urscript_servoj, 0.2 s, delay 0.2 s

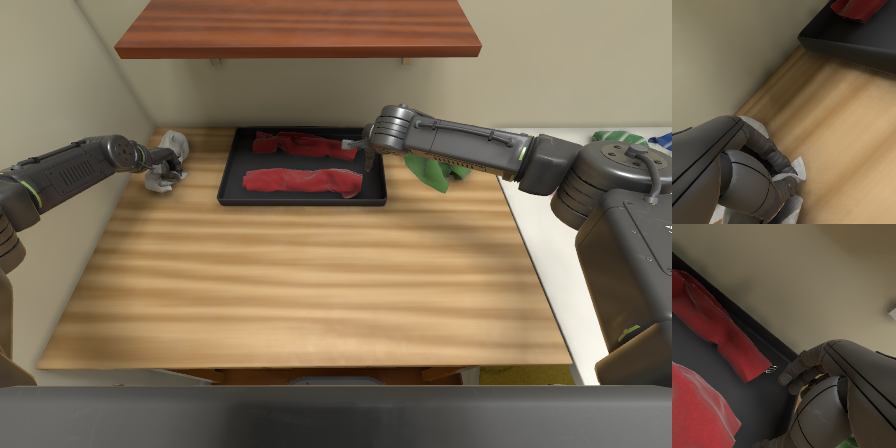R joints 75 29 -92 86 38 -59 75, 631 -75 946, 10 8 -99, 100 0 10, 54, tips 12 6 105, 18 73 105, 3 72 105, -11 73 102, -24 75 92. L joints 70 49 -97 51 100 -27 -9, 642 425 862, 1 0 -100, -99 10 -1, 0, tips 14 -40 101, 17 -48 105, 3 -47 104, -10 -45 102, -23 -46 92. Torso joints 779. Base. Head 0 57. Camera 123 0 1436, 54 0 -84, 0 -100 0
servoj([1.3161, 0.4993, -1.6059, 1.5074, 0.6566, -1.0236, 1.3087]) # right
rq_move(83) # right
set_thumb([0.012, 0.006, 0.105]) # right
set_index([0.018, 0.073, 0.105]) # right
set_middle([0.003, 0.072, 0.105]) # right
set_ring([-0.011, 0.073, 0.102]) # right
set_little([-0.024, 0.075, 0.092]) # right
servoj([1.2276, 0.8633, -1.6994, 0.8872, 1.7536, -0.4709, -0.1582]) # left
rq_move(255) # left
set_thumb([0.014, -0.040, 0.101]) # left
set_index([0.017, -0.048, 0.105]) # left
set_middle([0.003, -0.047, 0.104]) # left
set_ring([-0.010, -0.045, 0.102]) # left
set_little([-0.023, -0.046, 0.092]) # left
set_torso([0.779])
set_base([0.000, 0.000, 0.0000])
set_head([-0.0007, 0.9986])

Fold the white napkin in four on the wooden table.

rq_move(82) # right
set_thumb([0.012, 0.005, 0.105]) # right
set_middle([0.003, 0.073, 0.105]) # right
set_ring([-0.011, 0.074, 0.102]) # right
set_little([-0.023, 0.075, 0.092]) # right
servoj([1.2483, 0.8809, -1.7228, 0.9263, 1.7143, -0.4678, -0.0956]) # left
set_thumb([0.016, -0.057, 0.092]) # left
set_index([0.017, -0.033, 0.099]) # left
set_middle([0.004, -0.042, 0.102]) # left
set_ring([-0.010, -0.043, 0.102]) # left
set_little([-0.023, -0.045, 0.092]) # left
set_base([0.000, 0.000, -0.0004])
